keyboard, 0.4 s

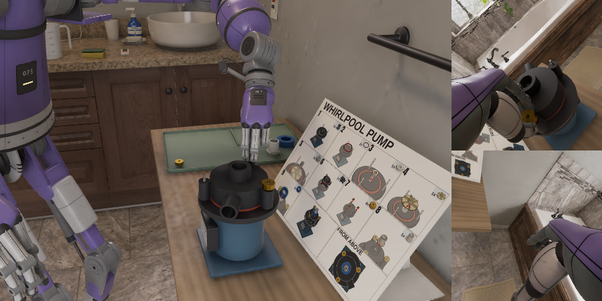R -286 374 400, 0 100 0, 89 0 -45, 96, tips 15 -12 123, 21 106 124, 4 106 125, -13 107 122. L 55 391 760, 0 100 -1, 6 1 100, 19, tips 15 -30 124, 23 -64 125, 6 -63 125, -10 -43 56. Base. Camera 596, 0 45 89, 100 -1 0

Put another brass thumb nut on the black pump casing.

L> d1 r1 s1 q16 z5 thumb -1 12 3 index 1 -9 1 middle 0 -6 1
